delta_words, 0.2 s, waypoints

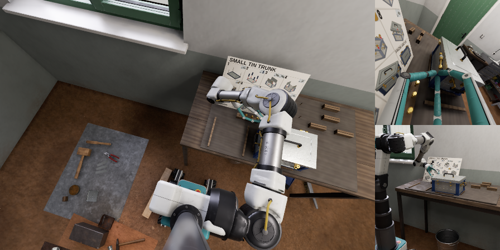R 397 929 390, 78 38 -49, -50 -7 -86, 5, tips 0 -9 199, 8 4 199, -8 5 199. Base. Camera 1049, 0 93 36, 100 0 0

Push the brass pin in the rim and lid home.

R right 3 down 1 near 1 tipaway 0 close 5t500504500i496498500m503498500 B500500500
